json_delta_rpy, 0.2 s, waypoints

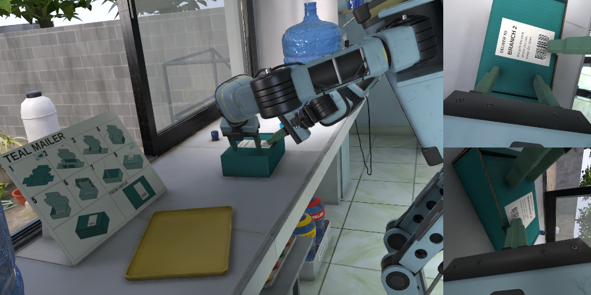R 475 34 84, 85 5 -53, 53 3 85, 0. L 533 112 87, 3 -49 -87, -100 -4 -2, 70. Base. Camera 62 1327 524, 40 -86 -31, -92 -38 -11

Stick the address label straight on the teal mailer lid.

{"right": {"position": {"x": -4.0, "y": -19.2, "z": 42.9}, "rotation": {"roll": 0.1, "pitch": 0.0, "yaw": -0.2}, "grip": 0.20}, "left": {"position": {"x": -10.1, "y": 17.4, "z": 37.6}, "rotation": {"roll": 0.2, "pitch": 0.8, "yaw": 0.4}, "grip": 0.64}, "base": {"forward": 0.7, "left": 0.8, "turn_left": 0.0}}
